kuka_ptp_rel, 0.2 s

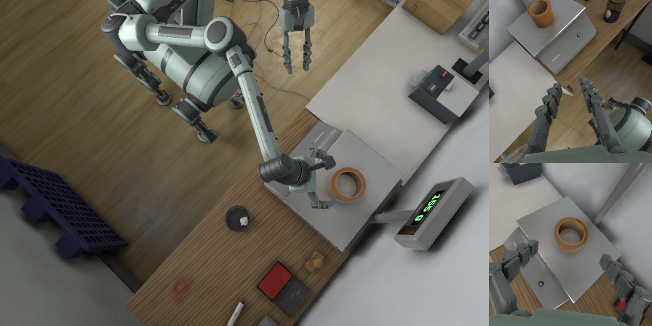R joints 115 -24 115 60 104 79 102, 798 -143 220, 49 45 -74, 67 -74 0, 116. L joints 140 44 -114 121 -76 56 -140, 515 56 243, 48 -34 -81, -58 -81 0, 38. Torso joints 224. Camera 716 -399 1082, -14 16 -98, 74 67 0

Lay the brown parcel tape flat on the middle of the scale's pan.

END
